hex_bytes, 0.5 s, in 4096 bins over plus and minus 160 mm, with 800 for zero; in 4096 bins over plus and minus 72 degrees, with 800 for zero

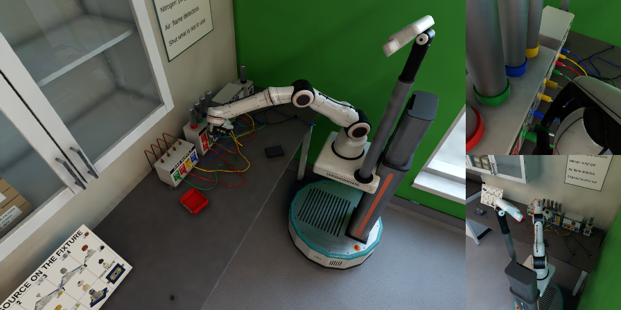R -192 1107 1178, -39 92 2, 50 20 84, 0, tips 25 53 153, 26 81 155, 9 64 88, -14 62 79, -32 60 72. Base. Camera 2049, -5 73 68, 100 7 0

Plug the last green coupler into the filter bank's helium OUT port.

8767FD82D800800800FFF81986B7BF81A7997B48007F980E8027F0802800800800800800800
